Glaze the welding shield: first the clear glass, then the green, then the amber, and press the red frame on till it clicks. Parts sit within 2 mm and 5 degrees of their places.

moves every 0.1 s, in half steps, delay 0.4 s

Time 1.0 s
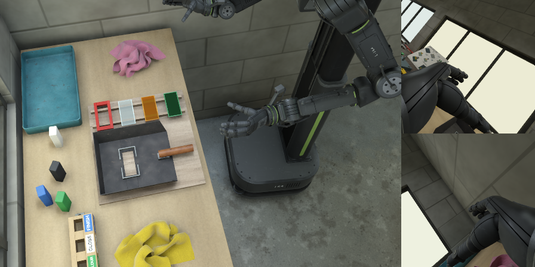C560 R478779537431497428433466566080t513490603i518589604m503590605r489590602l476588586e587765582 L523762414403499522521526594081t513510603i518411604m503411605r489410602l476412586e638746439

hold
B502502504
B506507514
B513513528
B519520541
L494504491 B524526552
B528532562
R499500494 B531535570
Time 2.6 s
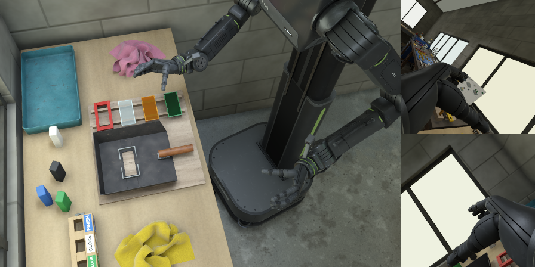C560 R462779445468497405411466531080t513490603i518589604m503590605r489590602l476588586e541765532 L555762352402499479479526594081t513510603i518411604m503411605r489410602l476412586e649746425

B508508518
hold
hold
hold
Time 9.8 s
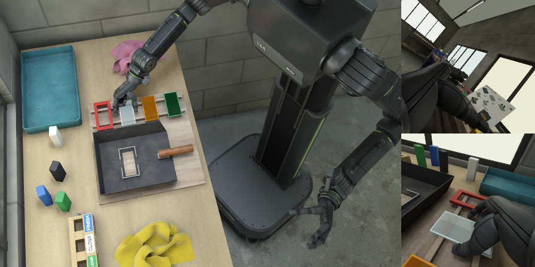C560 R436830459513586450403500476036t512506604i513574606m505537562r492534556l482533550e502762534 L572776336407499464465526590081t513510603i518411604m503411605r489410602l476412586e654761422

Rt500507500i500493500m500500497r500500497l501500498
Rt500508500i500493500
Rt500508499i500493499m500500497l501500498
Rm500500497r500500498l500500498
Rr500500498l500500498
R503492500m500500497r500500498l500500498
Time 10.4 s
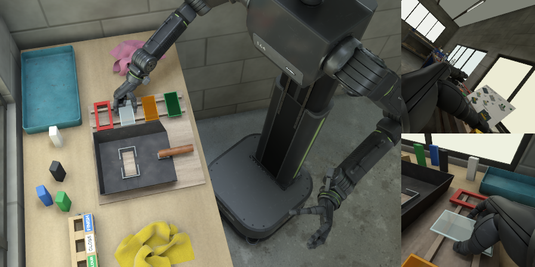C560 R436830459513586450403500476031t513509605i513569606m505537561r492534554l482533549e502762534 L572776336407499464465526590081t513510603i518411604m503411605r489410602l476412586e654761422

R503480500
R502460497m500500498r500500498l500501498
R502438491
R505430466
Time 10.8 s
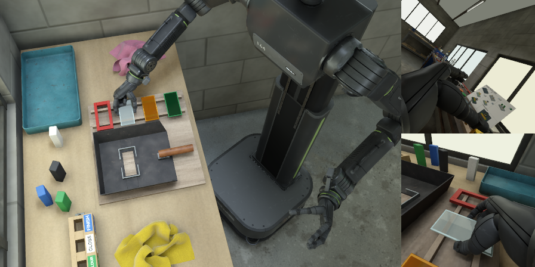C560 R436830459513586450403500476030t512510604i512570605m505537557r492534551l482533546e502762534 L572776336407499464465526590081t513510603i518411604m503411605r489410602l476412586e654761422

R510436433501500498500
R516456399502500497500i501493500m500500499r500501499l500501499
R518474376504500495500
R519488364
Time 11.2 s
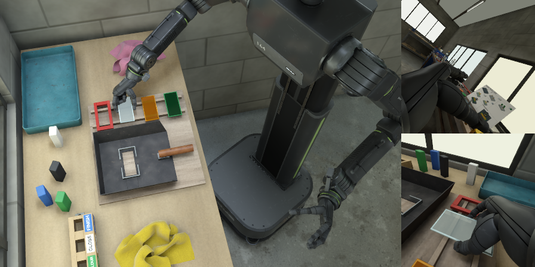C560 R436821457512586450403500476030t512510604i512569605m505537555r492533549l482534545e503761536 L572776337407499464465526590081t513510603i518411604m503411605r489410602l476412586e654761422

R519496362502500497500
R519502364502500497500r499501499
R520512370504500495500
R519528392
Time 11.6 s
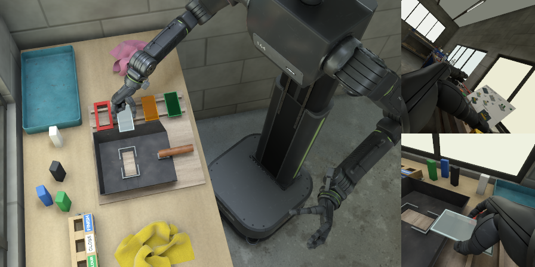C560 R439816438514586452403503476030t512510604i513569605m505537554r492534549l482535544e502770523 L572776336407499464465526590081t513510603i518411604m503411605r489410602l476412586e654761422

R514550425502498497500
R507558460
R504550485501500498500
R502534497
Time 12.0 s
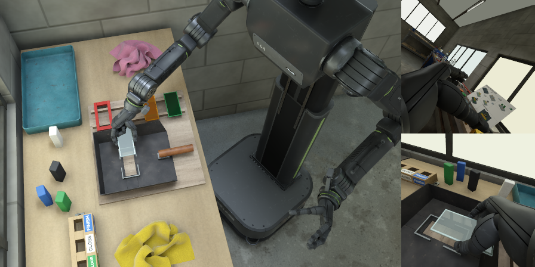C560 R442818416517587453403506476030t512510604i513569605m505537554r491535548l482535544e502776503 L572777336407499464465526590081t513510603i518411604m503411605r489410602l476412586e654761422

hold
hold
hold
hold
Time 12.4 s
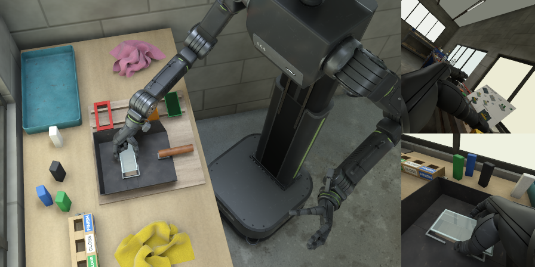C560 R443827411518587454403507476030t512510604i513569605m505537554r491535548l482535544e502777497 L572777336407499464465526590081t513510603i518411604m503411605r489410602l476412586e654761422

hold
hold
R499498504
hold
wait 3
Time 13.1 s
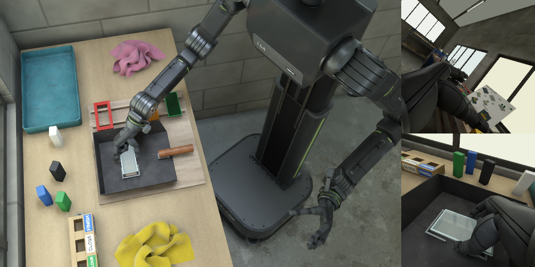C560 R443828411518587454403507476030t512510604i513569605m505537554r491535548l482535544e502777496 L572777336407499464465526590081t513510603i518411604m503411605r489410602l476412586e654761422

R504502495502500494500e491496496
R507506490504502491500e488496489
R506510492504502491500e490496487
R505508496
R503508500
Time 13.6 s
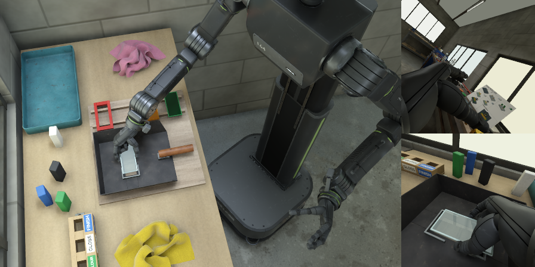C560 R443828411518587454403508476030t512510604i513569605m505537554r491535548l482535544e502777496 L572777336407499464465526590081t513510603i518411604m503411605r489410602l476412586e654761422

R503506500
R501504498
R501502498497500500500
R500502500494500498500
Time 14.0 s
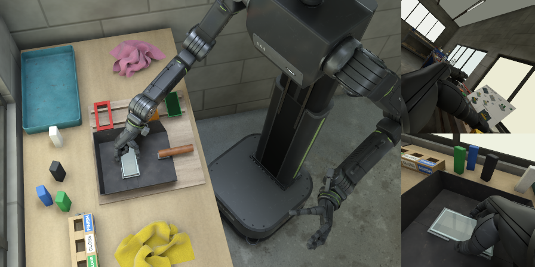C560 R444830409522587456403512477030t512510604i513569605m505537554r491535548l482535544e501777495 L572777336407499464465526590081t513510603i518411604m503411605r489410602l476412586e654761422

R499504502491500498500
R498504503
R496504502496500502500
R499506502497500508500t500509500i500492500
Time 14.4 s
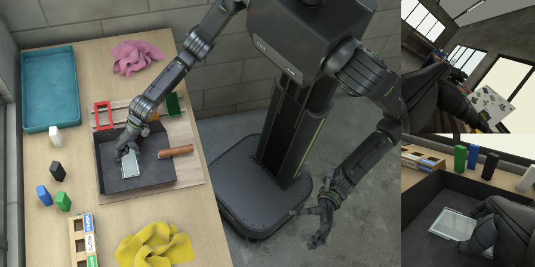C560 R444830409522586455403512477030t512510604i513569605m505537554r491535548l482535544e501777494 L572777336407499464465526590081t513510603i518411604m503411605r489410602l476412586e654761422

R502506501496500512500t500506500i500495500r500500501
R504506501496500512500t501505500i500497500m500500501l500499501
R504508501498500509500t501504500i500499500m500500502r500500502l500499502
R503506500499500504500t501503500m500500503r500500502
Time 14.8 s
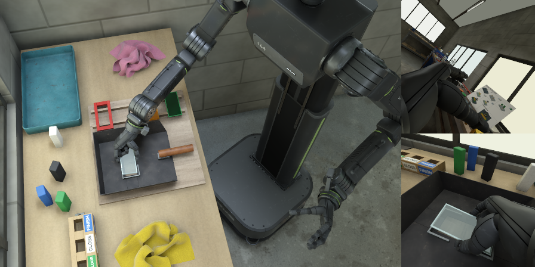C560 R443831409521585452403510477026t512512604i513566605m505537554r491535548l482535544e501777495 L572777336407499464465526590081t513510603i518411604m503411605r489410602l476412586e654761422

R502506501i499500500m500500503r500499503l501500502
Rt500503500m500500503l501500502
Rr500499502
Rm500500502r500500502l500499502
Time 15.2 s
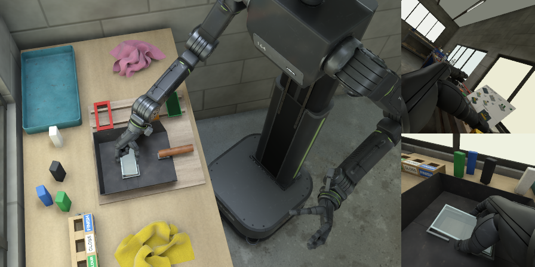C560 R443831409515585450403503476027t512512605i513566605m505537556r491535550l482534545e504778495 L572776336407499464465526590081t513510603i518411604m503411605r489410602l476412586e654761422

Rt500502499
R502504501501498498500
R502500501501496498500t501502500m500500501
R504498501501494498500t501501500
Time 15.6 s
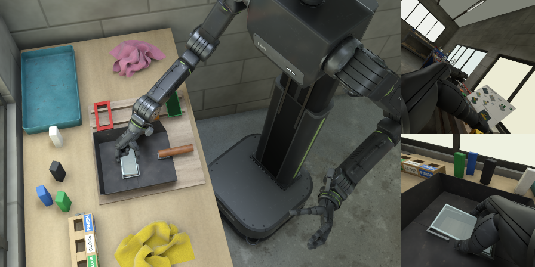C560 R443831409515585450403503476027t512512605i513566605m505537559r491534552l482534547e504778496 L572777336407499464465526590081t513510603i518411604m503411605r489410602l476412586e654761422

Rt500500501i500499500m500500499
R502500501t500499500i501500500m500500499
Rt500498500i501501500
Rt500498500i500502500
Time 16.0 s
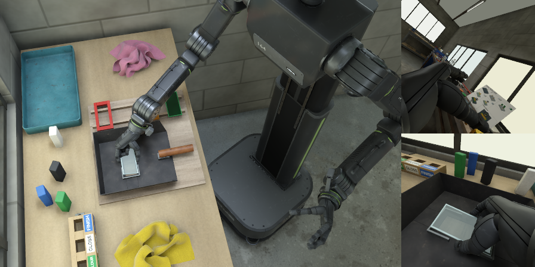C560 R444831409516585451403503475028t512511604i513567605m505537560r491534553l482533548e503777496 L572777336407499464465526590081t513510603i518411604m503411605r489410602l476412586e654761422

Rt500498500
Ri500502500
hold
Rt500498500i500504500
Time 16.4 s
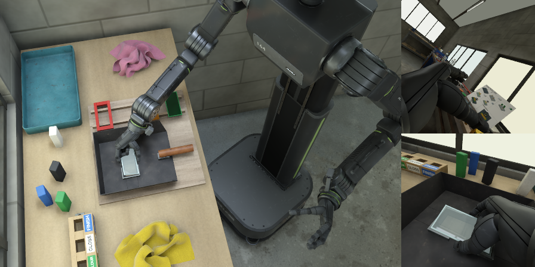C560 R444831409517586451404504474030t512509605i513568605m505537559r491534553l482533548e503777496 L572776336407499464465526590081t513510603i518411604m503411605r489410602l476412586e654761422

Rt500498500
Ri500504500
hold
Rt500497500i499504500m500500501r500500501
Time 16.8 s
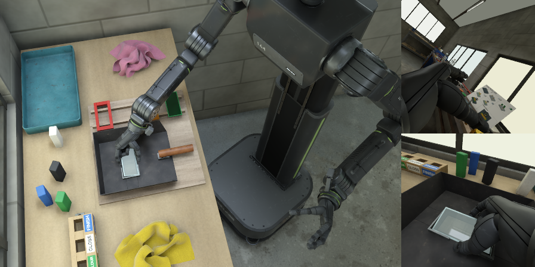C560 R444831409517586451404504474032t512508605i514570605m505537559r491534553l482533548e503777496 L572777336407499464465526590081t513510603i518411604m503411605r489410602l476412586e654761422

Rt500498500i499504500m500500502l500500501
Rm500500503r500500501
Ri499502500r500500501
Rl501500501
